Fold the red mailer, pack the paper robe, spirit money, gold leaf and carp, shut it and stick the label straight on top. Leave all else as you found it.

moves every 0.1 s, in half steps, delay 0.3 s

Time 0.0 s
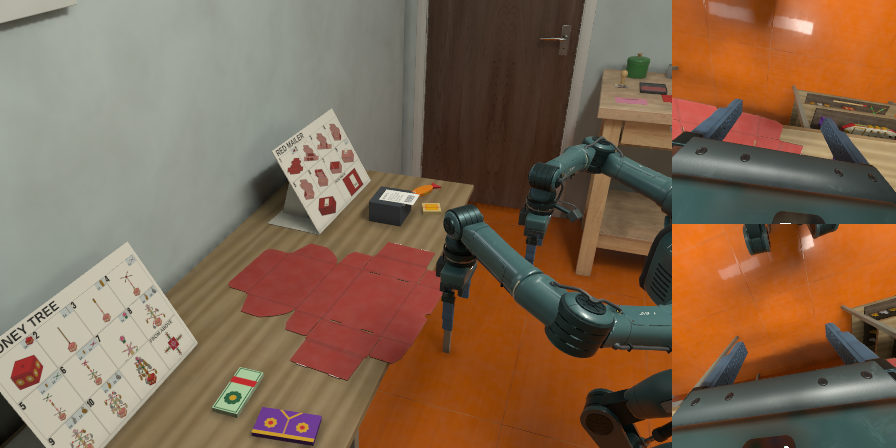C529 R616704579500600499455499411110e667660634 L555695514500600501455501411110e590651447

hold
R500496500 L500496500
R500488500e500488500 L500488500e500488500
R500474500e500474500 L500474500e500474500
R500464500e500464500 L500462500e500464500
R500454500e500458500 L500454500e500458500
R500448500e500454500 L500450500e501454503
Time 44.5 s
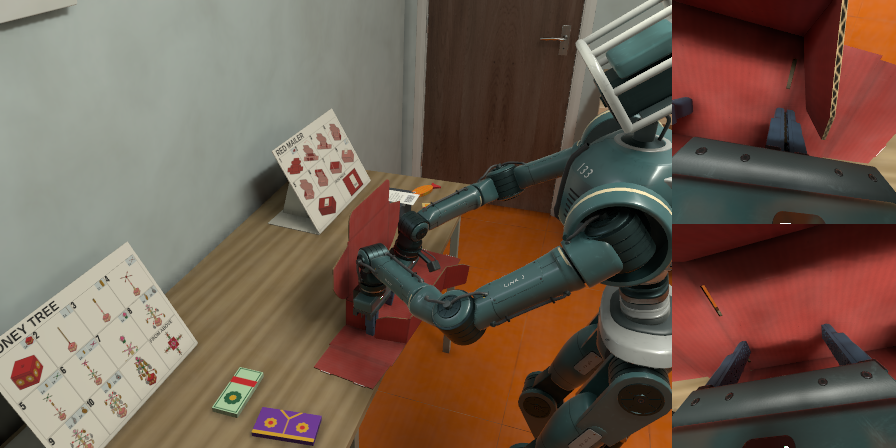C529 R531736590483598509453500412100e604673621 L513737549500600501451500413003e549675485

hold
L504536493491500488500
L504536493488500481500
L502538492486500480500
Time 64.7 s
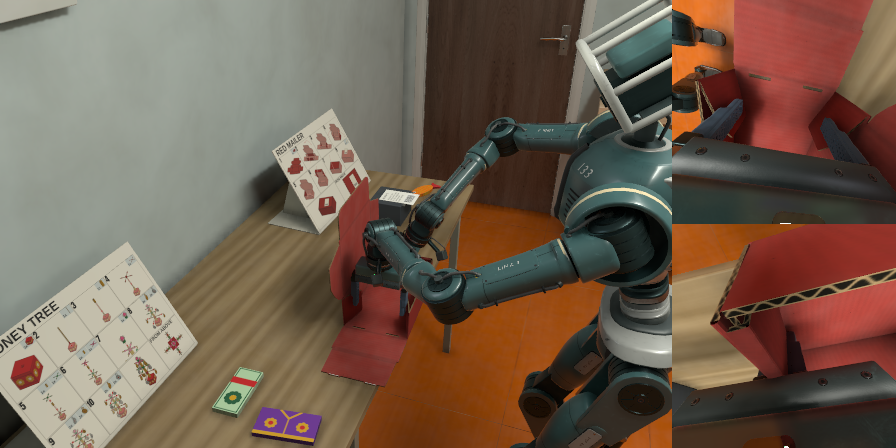C529 R531734609462591514464499407009e605647638 L517722556499600501407499536109e543664483

L502464469510482503500
L498492492
hold
hold
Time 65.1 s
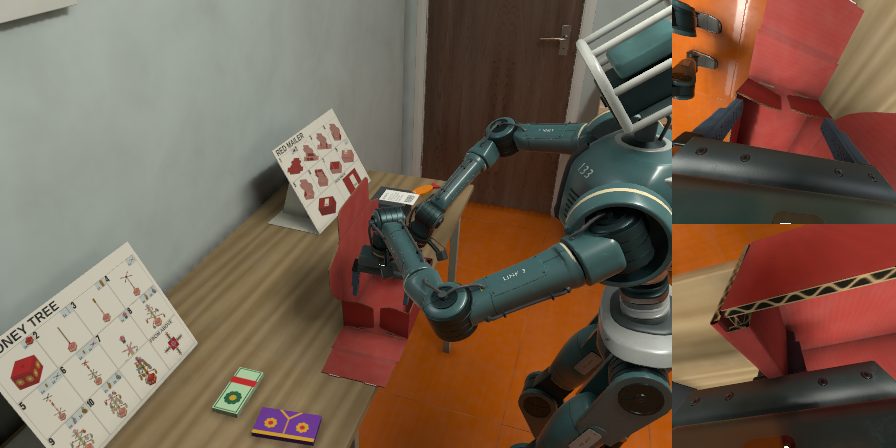C529 R531734608462591515464500407009e605647638 L518707545492599510402490520110e543662468

hold
hold
L497506505
L496506507
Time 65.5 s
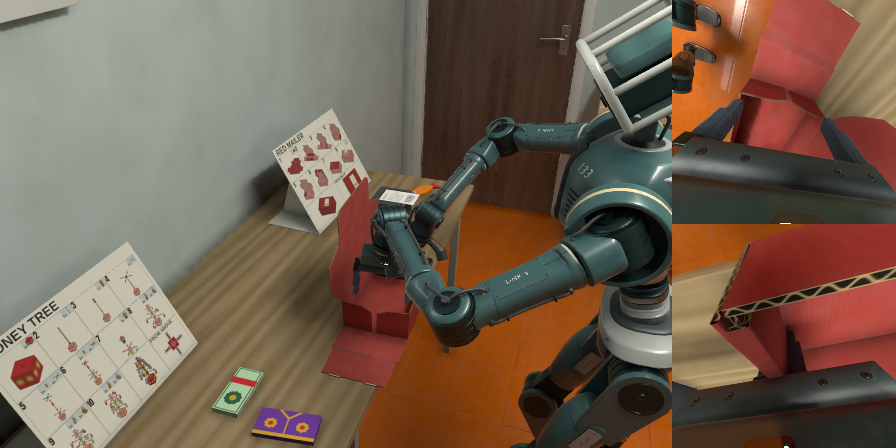C529 R531734608462591515464500407009e605647638 L518707545493599511402491519110e543662468

L495504504
hold
hold
hold
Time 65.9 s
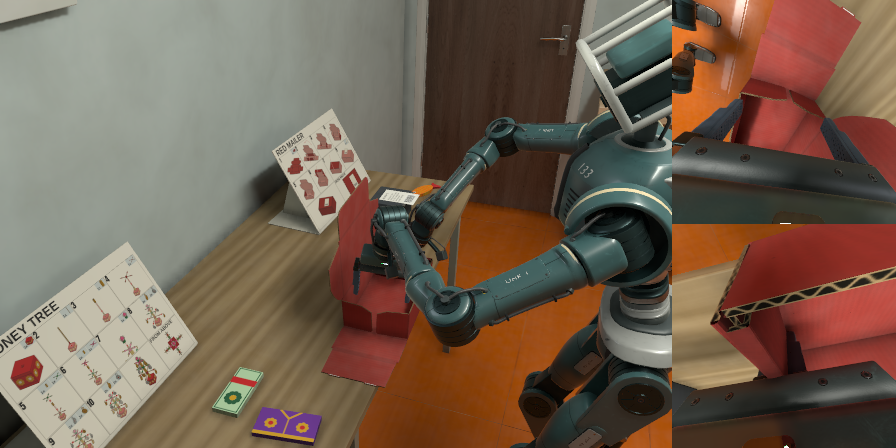C529 R531734608462591515464500407009e605647638 L518707545493599511402491519110e543662468

R504536505503500499500 L505514480509478496460e509506461
R501526505501500498500 L512526456517456494460
R500516504499500497500 L516530445522448494460
R500506504 L518526446522448494460
R509504501499500497500 L518526446522450494463
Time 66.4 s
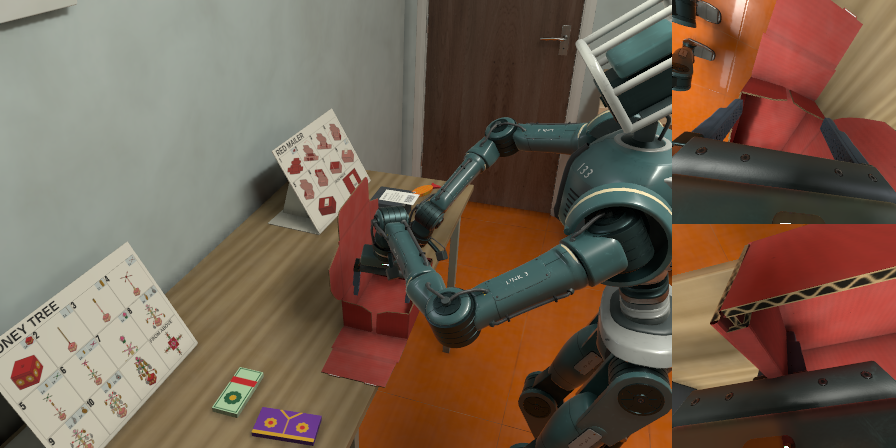C529 R531734608462591515464500407009e605647638 L519708542493599514401492507101e545663460

R520504493499500497500 L518526446522450494500
R526504487 L519524444523450493500
R526506487 L517524443523450493500
R518510492e500500500 L517526443522450494500
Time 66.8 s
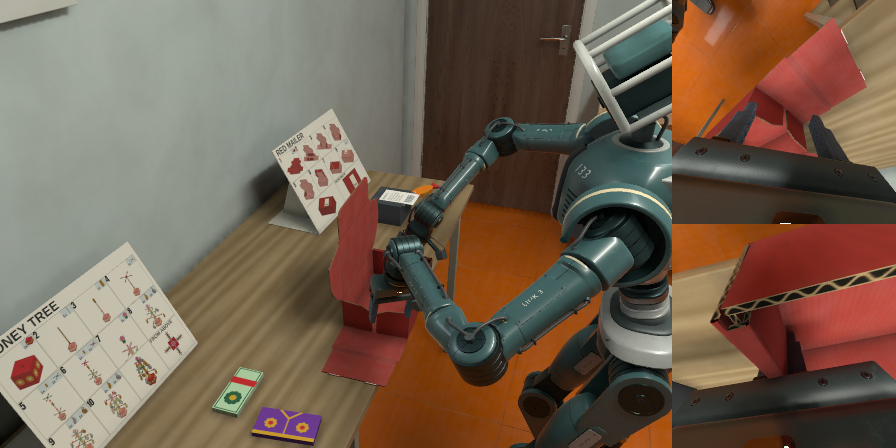C529 R532734609462591515464500407009e606647639 L523714530488596527406498467065e555666441

R509516496 L517526443522448494500
R507522500502500501500 L517526443520448493500
R508530498 L515524444520450493500
R510536499 L515524444522450494500
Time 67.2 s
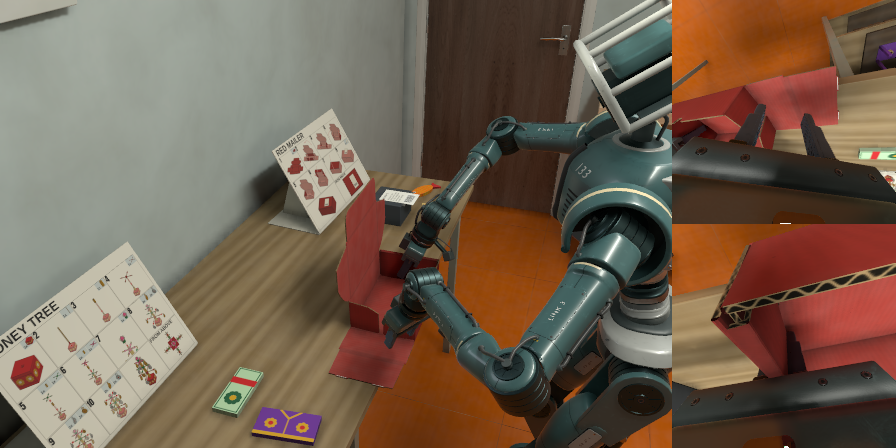C529 R536734607463592514464500407009e607646640 L527719517480591537426510434050e567663425

R510540499502500504500 L515524446520454493500
R512542500 L507516469512472495500
L501506491504490498500
hold
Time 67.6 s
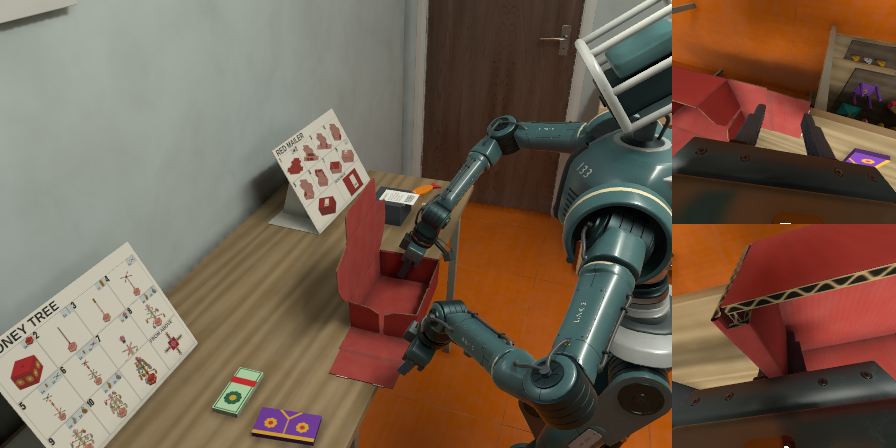C529 R536734607463592515464500407009e607646640 L531724504468585541457526413050e576654414

L498502503500500500500
hold
hold
hold
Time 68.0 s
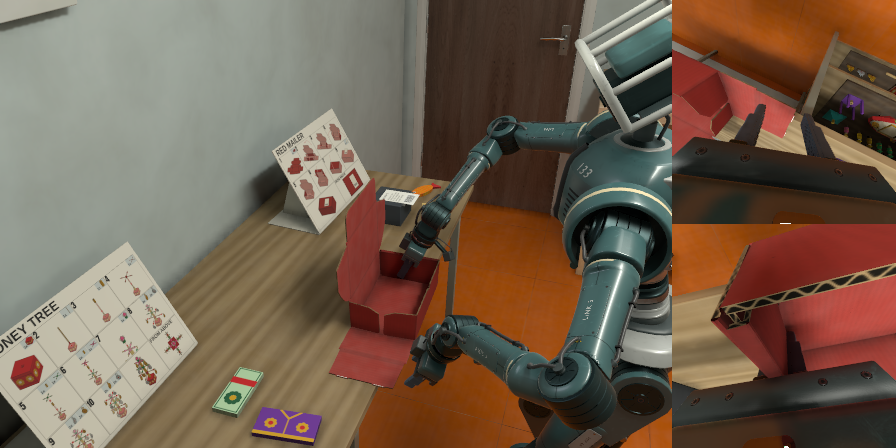C529 R536734607463592515464500407009e607646640 L532725501466584541465530411050e577653414

hold
L497500501
L498498499
hold
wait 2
